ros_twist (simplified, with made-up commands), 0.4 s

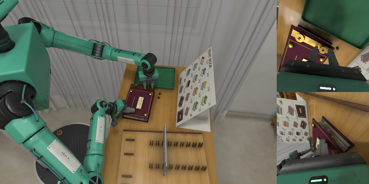R 522 -110 65, 81 11 -57, -56 -8 -82, 0. L 657 32 76, 1 0 -100, 99 -11 1, 33. Base. Camera 436 -737 1014, 12 61 -78, 97 -23 -3

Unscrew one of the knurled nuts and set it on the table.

right_twist: {linear: {x: 0.000, y: 0.000, z: 0.000}, angular: {x: 0.00, y: 0.00, z: 0.00}}
right_gripper: {position: 0.000}
left_twist: {linear: {x: 0.001, y: 0.000, z: 0.000}, angular: {x: 0.01, y: 0.00, z: -2.24}}
left_gripper: {position: 0.033}
cmd_vel: {linear: {x: 0.000, y: 0.000}, angular: {z: 0.000}}
